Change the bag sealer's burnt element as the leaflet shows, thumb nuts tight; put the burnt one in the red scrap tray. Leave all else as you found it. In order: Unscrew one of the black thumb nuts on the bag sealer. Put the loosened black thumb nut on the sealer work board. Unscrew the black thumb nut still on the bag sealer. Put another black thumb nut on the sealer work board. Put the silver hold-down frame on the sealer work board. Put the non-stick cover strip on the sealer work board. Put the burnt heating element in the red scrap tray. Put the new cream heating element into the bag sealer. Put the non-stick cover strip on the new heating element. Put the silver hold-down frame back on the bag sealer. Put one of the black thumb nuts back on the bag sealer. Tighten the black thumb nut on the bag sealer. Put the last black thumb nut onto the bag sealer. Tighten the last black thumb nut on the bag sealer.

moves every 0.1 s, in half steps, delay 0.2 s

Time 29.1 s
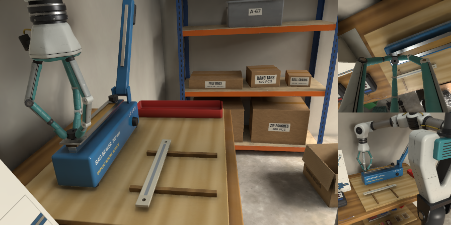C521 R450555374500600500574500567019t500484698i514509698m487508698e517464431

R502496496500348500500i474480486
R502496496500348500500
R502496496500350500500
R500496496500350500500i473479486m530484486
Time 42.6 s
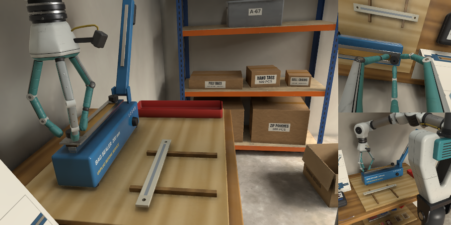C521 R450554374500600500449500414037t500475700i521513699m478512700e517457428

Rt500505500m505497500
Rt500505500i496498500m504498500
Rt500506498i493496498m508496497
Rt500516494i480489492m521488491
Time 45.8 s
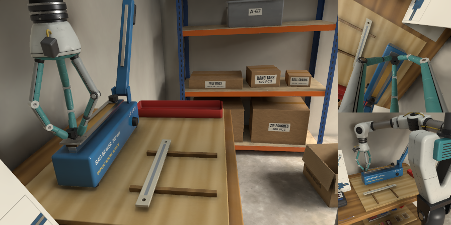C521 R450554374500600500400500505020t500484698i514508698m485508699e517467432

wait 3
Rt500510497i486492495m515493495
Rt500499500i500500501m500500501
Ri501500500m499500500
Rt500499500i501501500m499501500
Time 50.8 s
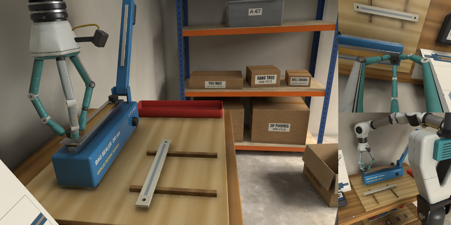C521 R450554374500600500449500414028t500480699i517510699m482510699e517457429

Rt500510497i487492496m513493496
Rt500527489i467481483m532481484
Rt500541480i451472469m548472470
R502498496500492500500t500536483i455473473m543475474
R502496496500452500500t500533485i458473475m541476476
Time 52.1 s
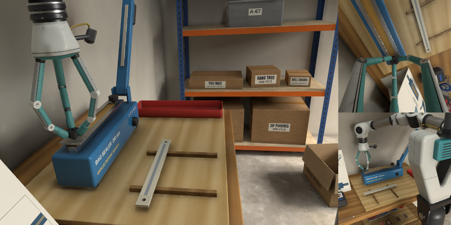C521 R450554374500600500562500421019t500484697i513509698m486507698e517461429

R502496498500348500500t500534485i459470474m543479476
R502496498500348502500
R502496498500350502500
R502496498500350500500
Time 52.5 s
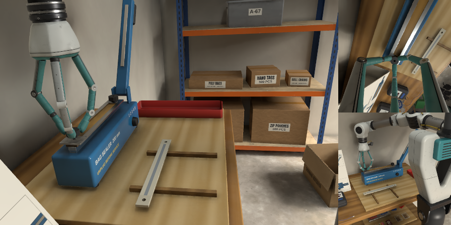C521 R450554374500600500599500486019t500484697i513509698m486508698e517462430

R502496498500350500500t500533486i460469474
R502496498500348500500
R502496498500348500500
R502496498500348500500i460470475m541478477e498504496
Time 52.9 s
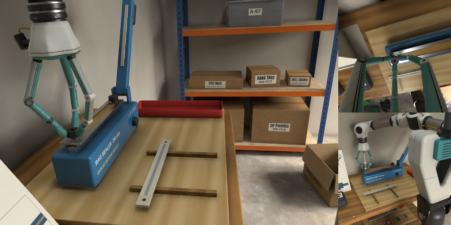C521 R450554374500600500574500567019t500484697i513509698m487508698e517464430

R502496496500350500500
R502496496500350502500
R502496496500350500500
R502496496500348500500
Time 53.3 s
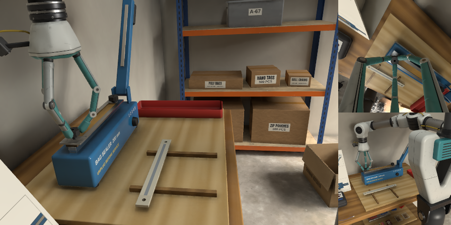C521 R450554374500600500495500600019t500484697i514508698m487508698e517464431

R502496496500348500500
R502494498500348500500
R502494498500358500500
R502494496500398498500
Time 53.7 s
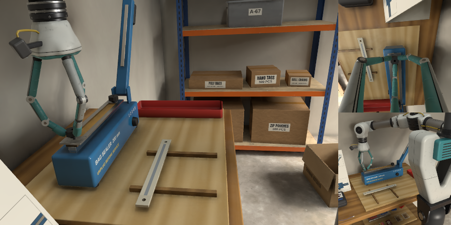C521 R450554374500600500420499560019t500484697i514508698m487509698e517465431

R502494496t500532486i458472474m538476478
Rt500532487i457474475m534475480
R503494494500496500500t500531487i455476474m531474481
hold
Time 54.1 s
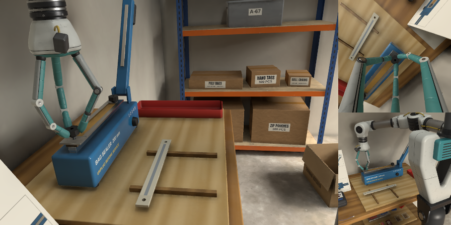C521 R450553374500600500400500498019t500484697i518505699m492511697e517466432

Ri455477474
hold
Rt501532487i454476473m532474481
R502488496t501526491i462480480m525477486
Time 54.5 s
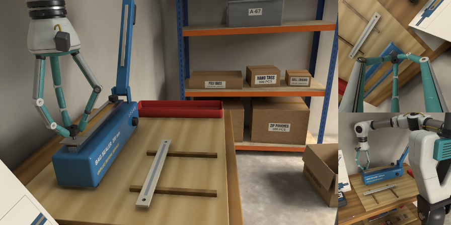C521 R450553374500600500400500497019t500484697i517506699m490510697e517466431

R504474496t501521493i467483484m520480490
R518466506500516500500t501518494i472484486m518483491
R542470526500544500500t501516495i477485489m518488492
R570484547500576500500t501515496i481485491m518491493e517462594
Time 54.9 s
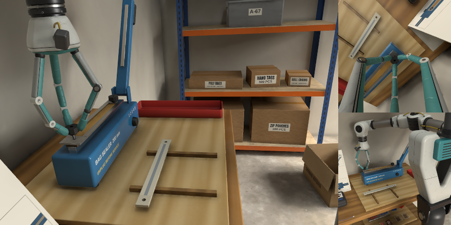C521 R450552373500600500400500497019t500483698i514508698m487507698e517465431

R594496564500600500500t501514496i483485492m517492493
R609510573500616500500t501513496i484486493m516493494
R613520574500622500500t501513496i485487493m514493494
R613532574498622498500t501513496m514494495
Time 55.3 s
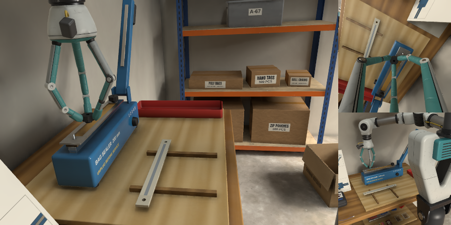C521 R459548380499600500405499532020t500482699i513508698m485506698e519459445

R609542571498620498500t501512496i485488493m513494495e543486597
R608548569498618498500t501512497i486488494
R606552567500616498500t501512497m512494496
R606556567500616498500
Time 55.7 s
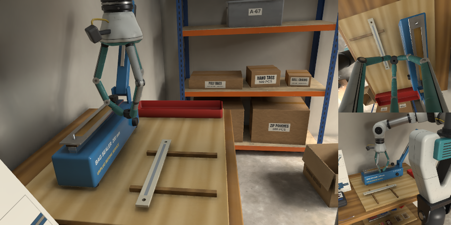C521 R480554395499600500456500590021t500481699i514508698m485507698e527454468

R604558567500616498500t501513496
R604558569500616498500e547506571
R606558567500614498500e548510567
R602558565500610498500e548512563
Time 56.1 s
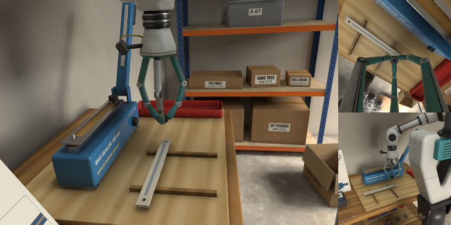C521 R495563405499600500513500599021t500481699i514507698m485507698e533454477

R595560558500600498500e545526557
R574558546500580498500e541546552
R547552529500554500500e530554539
R525540515500528500500
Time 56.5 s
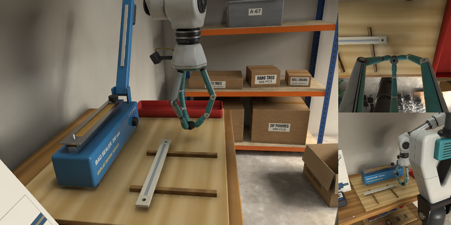C521 R512573417500600500570500571021t500481699i514507698m485507698e541456488

hold
hold
hold
Rt501509497i490491496m508496497
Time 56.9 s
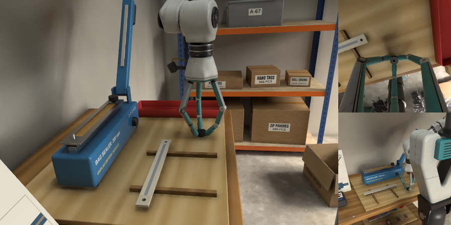C521 R518581421500600499585501553021t500482699i514507698m486507698e544463493

Rt500503499i497497499m503499499
Rt500499500i501500500m499500500
Rt500499500i501500500m499500500
Rt500498500i501501500m498501500
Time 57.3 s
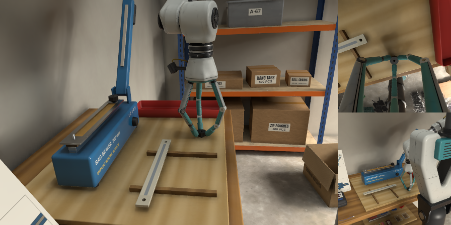C521 R518581421500600500585500553022t500481699i515508698m485507698e544463493

Rt500498500i501501500m498501500
Rt500494500i505503500m494504500
Rt500494500i507504500m493505500
Ri506504501m494504501
Rt500498501
R502496498m499501501
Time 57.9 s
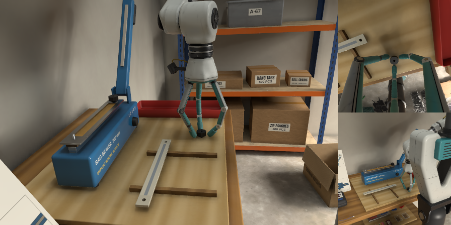C521 R518581421500600500585500553039t500473699i522512699m477512699e544463493

R500478498502504500500i501501500
R494456499502510500500
R468436501500540500500
R439426506500574500500
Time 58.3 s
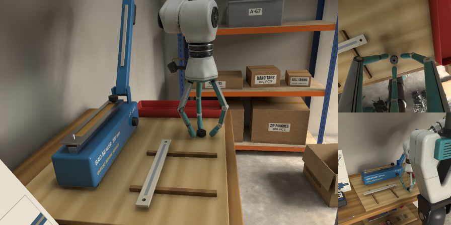C521 R518578421500600500586500551043t500472700i524514699m476514700e545462493

R413424509500606500500e502470498
R398426512500626500500e493468487
R392426513500634500500
R390426513500638500500
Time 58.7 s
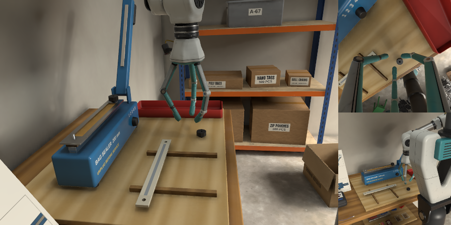C521 R505566423500600500600500501044t500472700i525514699m476514700e545457493

R390428513500638500500
R388434513500638500500e473476465
R388444513502638500500
R390454513502638500500
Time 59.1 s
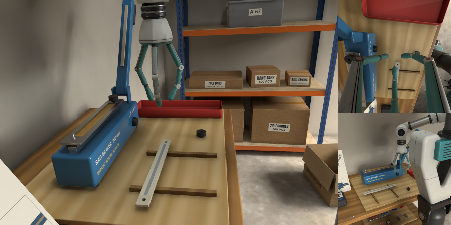C521 R489556425501600500577499436044t500472700i525514699m476514700e543453490

R392470513502636502500
R396480514500630502500
R415494510500608502500
R437500508500582502500
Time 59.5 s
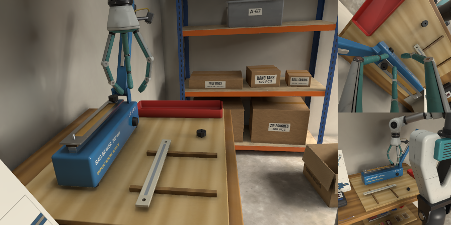C521 R467549428501600500498500400044t500472700i525514699m476514700e535451479

R464502502502548502500
hold
hold
R502498498
